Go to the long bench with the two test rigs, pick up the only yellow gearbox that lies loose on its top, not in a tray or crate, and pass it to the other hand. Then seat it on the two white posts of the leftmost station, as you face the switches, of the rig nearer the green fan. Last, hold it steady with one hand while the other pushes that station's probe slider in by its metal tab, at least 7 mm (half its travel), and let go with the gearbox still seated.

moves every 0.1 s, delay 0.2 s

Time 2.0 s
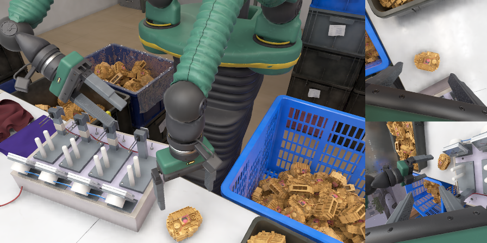C539 R461597375576558471446581521062e445515452 L498640349500600501409501459110e531525407

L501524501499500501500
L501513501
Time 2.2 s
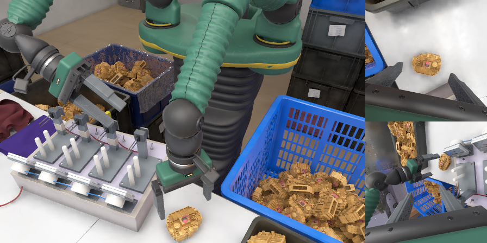C539 R461597375576558471446581521062e444515452 L498648349501600501409501458110e529531405

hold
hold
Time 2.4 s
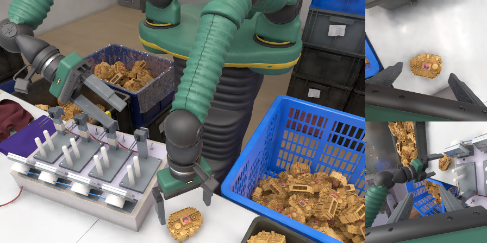C539 R461597375576558470446581521062e444515452 L498653349500600500409501458110e528535403

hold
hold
